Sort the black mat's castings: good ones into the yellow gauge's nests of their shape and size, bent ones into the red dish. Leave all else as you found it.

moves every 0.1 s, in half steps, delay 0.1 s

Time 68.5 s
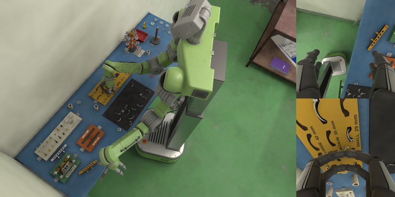C562 R456868458488598486574500433000t519493630i518506631m482506630r482494630e537817482 L477844322500600500408500538126t518574647i518426647m482426647r482574647e531800375

R470508503501496502500
R487504502
Rt500506496i499491494m500491495r500509495
Rt500504498i499494496m500494497r500506497
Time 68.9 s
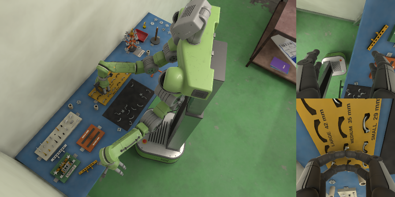C562 R450870458488598486576500435000t519493631i518506631m482506630r482494630e533816481 L477844322500600500408500538126t518574647i518426647m482426647r482574647e531800375

R503500501i499494496
Ri499494496
R501502502498498501500
R501508502
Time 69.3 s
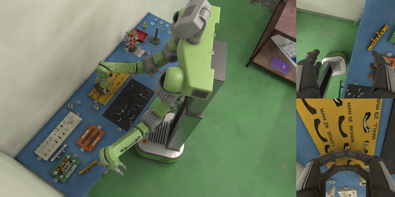C562 R450870458488598486576500435000t519493631i518506631m482506631r482494631e533816481 L478844322500600500408500538126t518574647i518426647m482426647r482574647e531800375

R503512501500498500500
R503512501
R503510501
R503508501
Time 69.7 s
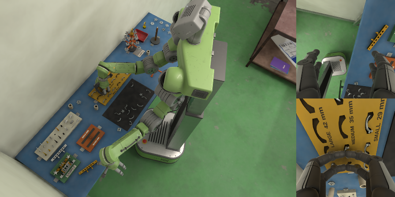C562 R449873458488598485577500436000t519493631i518506631m482506631r482494631e533817481 L477844322500600500408500538126t518574647i518426647m482426647r482574647e531800375

Rt500502498i500497498m500497498r500503498
Rt500499500i500499500m500499500r500501500
R501500502i500502500m500501500r500499500
Rt500494500i500507500m500507500r500493500
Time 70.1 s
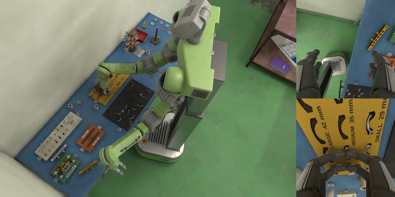C562 R449873458488598485577500436000t519492631i518506631m482506631r482493631e533817481 L478844322500600500408500538126t518574647i518426647m482426647r482574647e531800375

Rt500493500i500509499m500508499r500492499
Ri500507500m500507500r500493500
hold
Ri500501500
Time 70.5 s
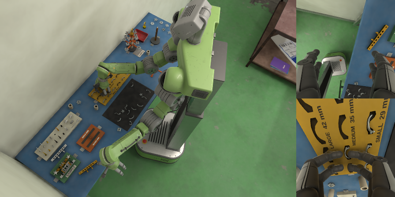C562 R449874458488598485577500436012t519486631i518514631m482513630r482486630e533817481 L478844322500600500408500538126t518574647i518426647m482426647r482574647e531800375

hold
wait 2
R503494501
R504488500
R511478495500498500500
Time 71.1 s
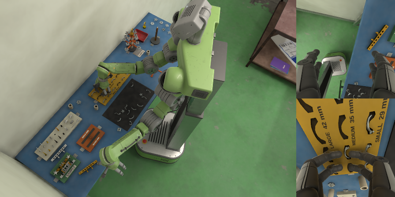C562 R450873458488598485577500436014t519485631i518515631m482515631r482485631e533817481 L477844322500600500408500538126t518574647i518426647m482426647r482574647e531800375

R522474485500494500500
R540472467500490500500
R560478453500488500500
R575484439500484500500
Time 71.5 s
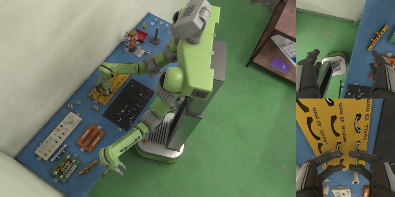C562 R457868452488598485581500441014t519485631i518515631m482515631r482485631e538818480 L477844322500600500408500538126t518574647i518426647m482426647r482574647e531800375

R583492433500482500500
R588498429499480498500
R590500428499480498500
R590502428497480499500
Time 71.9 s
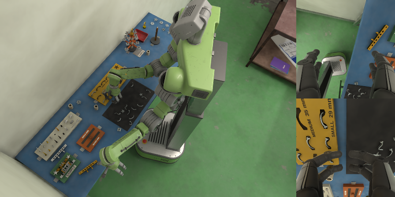C562 R474867437491598484588501452014t519485631i518515631m482515631r482485631e549820479 L478844322500600500408500538126t518574647i518426647m482426647r482574647e531800375

R586502430497480499500
R583506433499480498500
R577506439500482500500
R564508449500486500500
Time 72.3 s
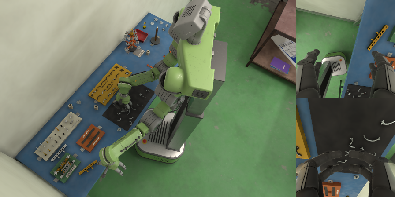C562 R491868423493598483594501465014t519485631i518515631m482515631r482485631e557822478 L478844322500600500408500538126t518574647i518426647m482426647r482574647e531800375

R551506462499490498500
R533504475497494499500
R520502486497496499500
R510502493
